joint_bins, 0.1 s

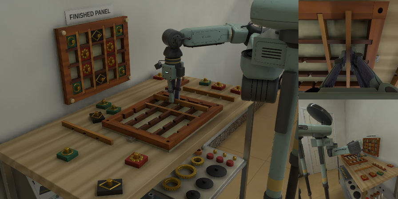R joints 73 105 -78 128 -71 90 57, 589 -38 50, 0 0 -100, -1 -100 0, 11. Torso joints 618. Base. Camera -95 995 548, 57 -73 -38, -79 -61 -3

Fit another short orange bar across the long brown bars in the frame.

128 128 127 128 127 127 128 1 128 128 128 128
